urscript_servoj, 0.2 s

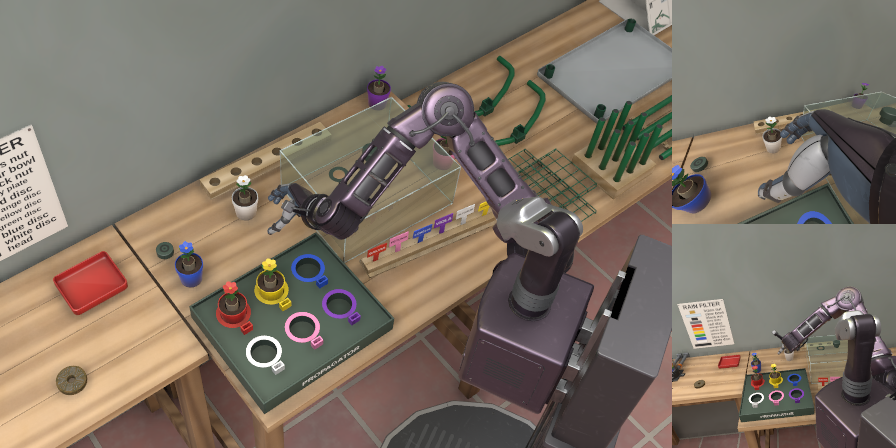R joints 133 15 -133 112 -112 71 -4, 561 -63 167, 59 27 -76, 42 -91 0, 63, tips 13 1 105, 20 77 105, 5 77 105, -8 34 55, -18 32 50. Torso joints 515. Base. Camera 28 824 1511, 25 -55 -80, -89 -45 3
servoj([2.3129, 0.2638, -2.3207, 1.9556, -1.9465, 1.2476, -0.0657])
rq_move(56)
set_thumb([0.013, 0.001, 0.105])
set_index([0.020, 0.077, 0.105])
set_middle([0.005, 0.077, 0.105])
set_ring([-0.008, 0.034, 0.055])
set_little([-0.018, 0.032, 0.050])
set_torso([0.515])
set_base([0.000, 0.000, 0.0000])

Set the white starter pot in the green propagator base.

servoj([2.2046, 0.2875, -2.3862, 1.7329, -1.9201, 1.2128, -0.1876])
set_thumb([0.013, 0.002, 0.105])
set_index([0.020, 0.078, 0.105])
set_little([-0.018, 0.033, 0.050])
